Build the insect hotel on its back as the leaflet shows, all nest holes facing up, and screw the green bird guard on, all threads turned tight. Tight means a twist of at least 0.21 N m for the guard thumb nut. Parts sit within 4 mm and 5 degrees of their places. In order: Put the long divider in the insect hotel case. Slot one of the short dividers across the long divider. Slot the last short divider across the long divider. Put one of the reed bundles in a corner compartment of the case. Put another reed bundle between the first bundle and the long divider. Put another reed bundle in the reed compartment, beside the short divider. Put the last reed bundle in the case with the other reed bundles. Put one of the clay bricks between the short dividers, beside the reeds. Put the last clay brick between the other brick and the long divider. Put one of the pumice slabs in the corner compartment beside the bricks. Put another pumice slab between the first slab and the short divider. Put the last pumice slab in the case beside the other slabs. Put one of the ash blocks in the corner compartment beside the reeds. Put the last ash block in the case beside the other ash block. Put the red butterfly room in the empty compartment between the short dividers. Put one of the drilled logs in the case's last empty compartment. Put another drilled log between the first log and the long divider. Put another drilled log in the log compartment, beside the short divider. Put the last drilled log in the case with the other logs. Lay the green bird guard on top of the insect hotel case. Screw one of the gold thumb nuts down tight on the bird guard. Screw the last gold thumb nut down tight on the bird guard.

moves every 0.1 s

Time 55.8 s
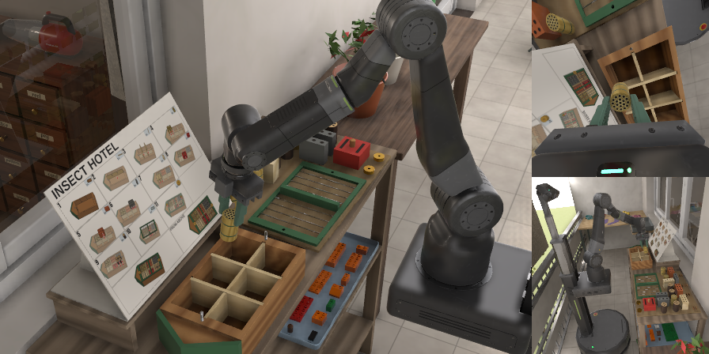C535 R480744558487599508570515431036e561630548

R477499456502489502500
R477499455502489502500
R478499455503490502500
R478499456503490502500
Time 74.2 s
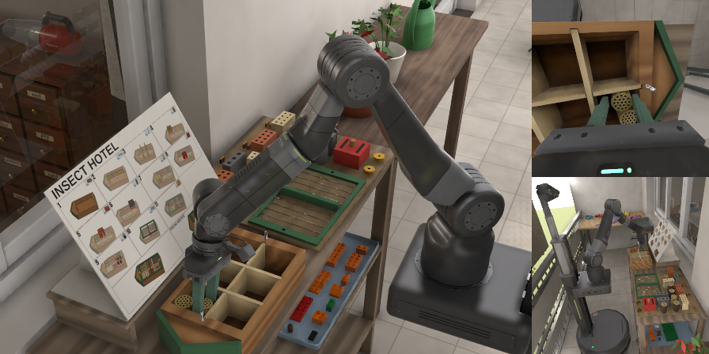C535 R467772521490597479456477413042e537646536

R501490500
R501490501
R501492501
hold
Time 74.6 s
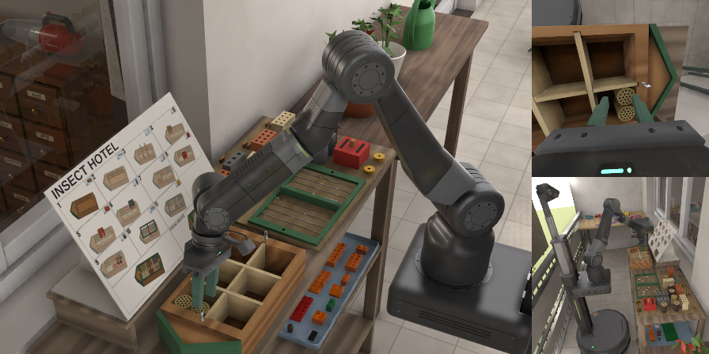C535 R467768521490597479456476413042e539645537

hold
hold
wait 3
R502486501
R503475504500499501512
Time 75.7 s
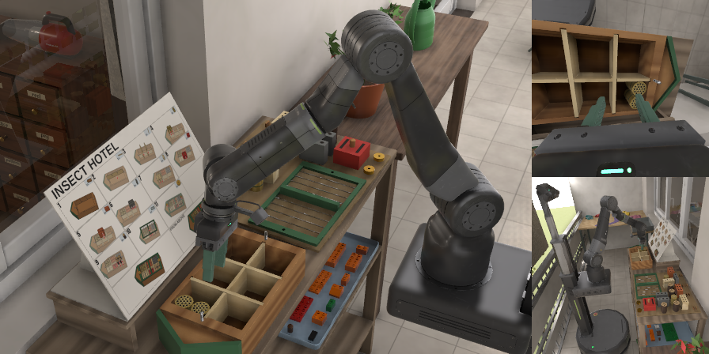C535 R473758533490598481472479406054e547638544

R523500547504483501500
R523500548505483501500
R522499547505483502500
R522499547504483502500
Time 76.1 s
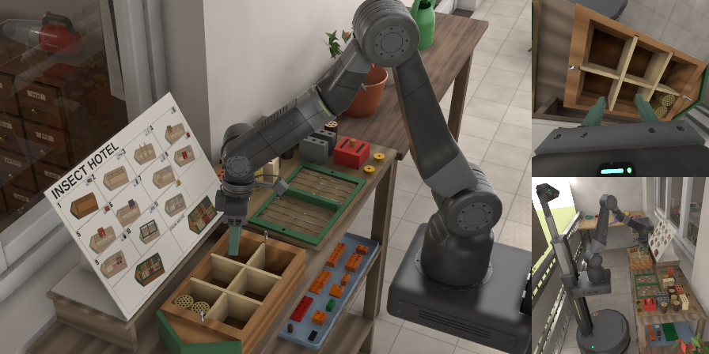C535 R483758554492598484498484401054e552634552

R520500548504482501500
R518500548505482501500
R515500548504483501500
R512499549504483501500
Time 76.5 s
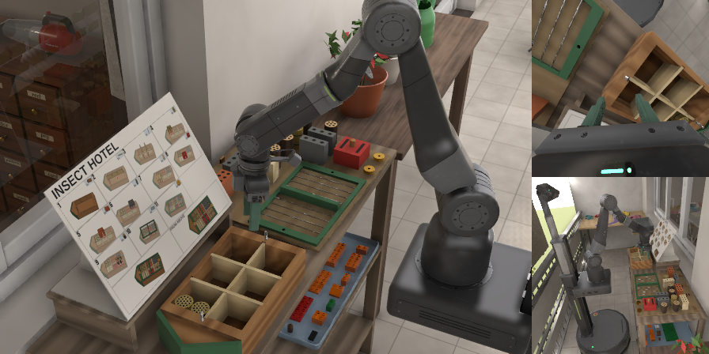C535 R491758575494599488525490404054e555633560

R509499550504482500500
R506500550504482500500
R502500551504482500500
R500500551504482500500
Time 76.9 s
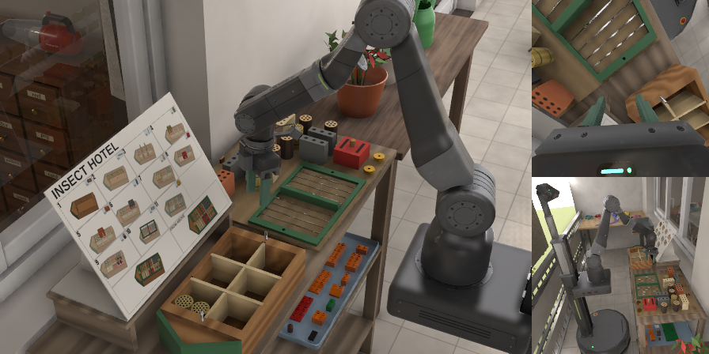C535 R493758597496600491551494414054e553635570

R499500551504483500500
R499500551504483500500
R498499551504482500500
R498499551504482500500
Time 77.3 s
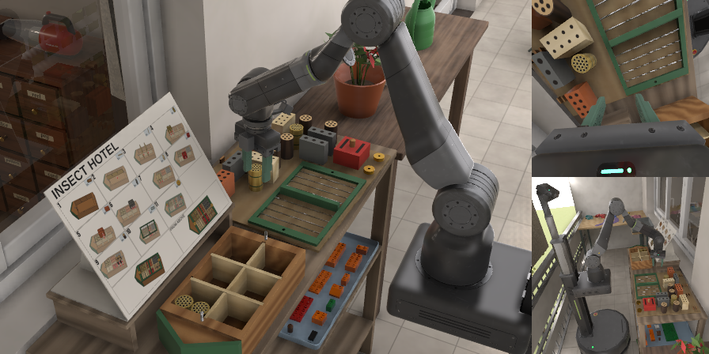C535 R493759617498600495569498428054e549639580

R498500551503483499500
R499503548503484499500
R499511534503488500500
R500517518502493500500
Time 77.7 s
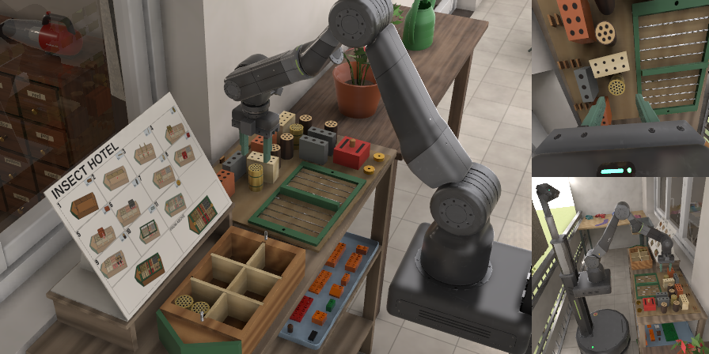C535 R492761640500600499586500449054e545645590

R500512506501497500500
R501504501
hold
R501499499
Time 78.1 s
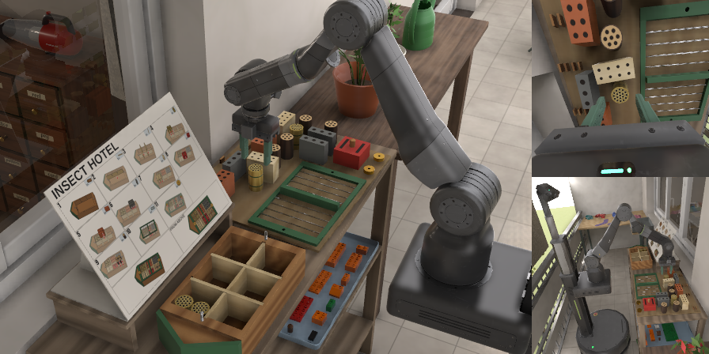C535 R492764642500600500587500451054e543647592

hold
hold
R500499498
R499499498
hold
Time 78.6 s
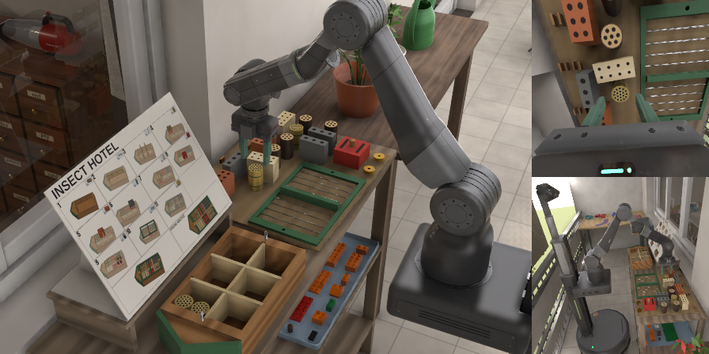C535 R492764642500600500587500451054e543647591

hold
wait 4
R501509499
R501518499
R501519499
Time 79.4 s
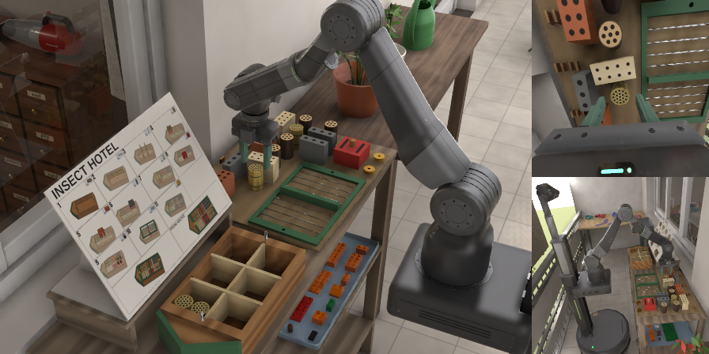C535 R492768641500600500587500451054e541648593

R501514499
R501507500
hold
hold
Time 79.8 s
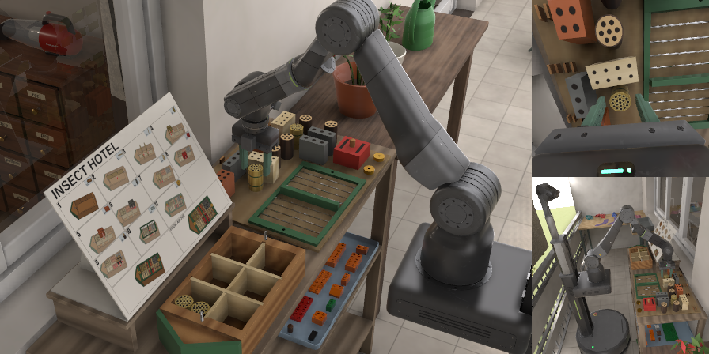C535 R492772642500600500587500451054e539650594

R501499499500500500460
R501499499500500500460
R500499499500500500460
R500499499500500500460
R501500499500500500490
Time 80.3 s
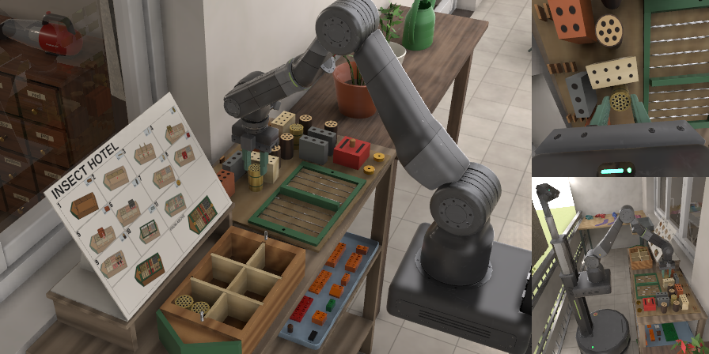C535 R492772642500600500587500451036e539650594

R501500499500500500490
R501499500500500500490
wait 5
R501487499
R501473499
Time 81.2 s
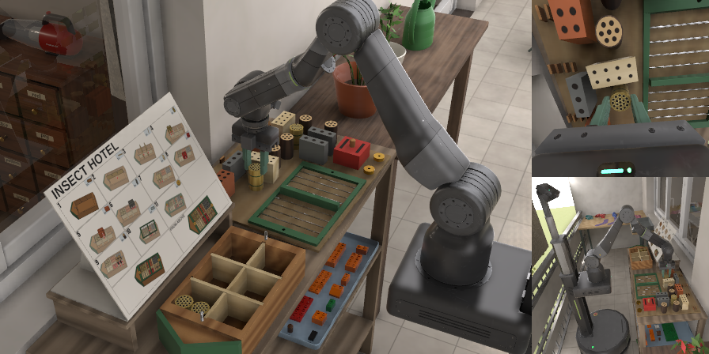C535 R492770642500600500587500451036e540649593

R500460499
R500454498
R501452493
R501456485500500501500
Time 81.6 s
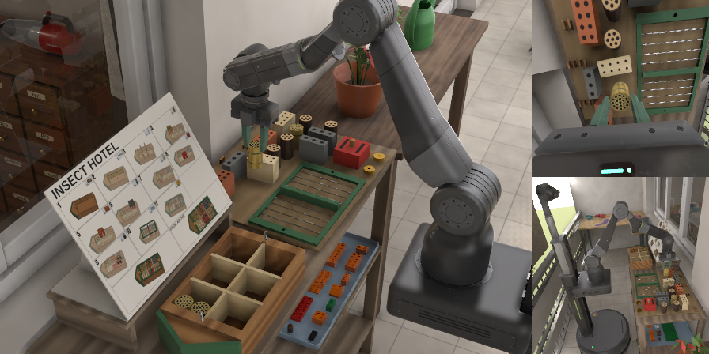C535 R492751640500600500587500451036e548642588

R501472469501500502500
R502489455501499502500
R502497449501499502500
R502499449501500503500
